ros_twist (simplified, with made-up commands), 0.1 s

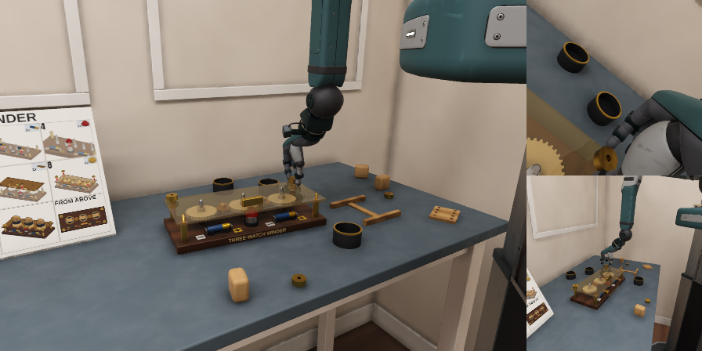R 350 -393 83, 0 0 -100, 57 -82 0, 16, tips 13 25 125, 16 69 126, 6 43 73. Base. Camera 197 525 385, 23 -92 -31, -97 -25 1

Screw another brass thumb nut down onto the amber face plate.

twist: {linear: {x: 0.000, y: 0.000, z: 0.000}, angular: {x: -0.16, y: 0.11, z: 0.26}}
gripper: {position: 0.018}
thumb: {thumb_x: 0.000, thumb_y: 0.000, thumb_z: 0.000}
index: {index_x: 0.000, index_y: 0.000, index_z: 0.000}
middle: {middle_x: 0.000, middle_y: 0.000, middle_z: 0.000}
cmd_vel: {linear: {x: 0.000, y: 0.000}, angular: {z: 0.00}}
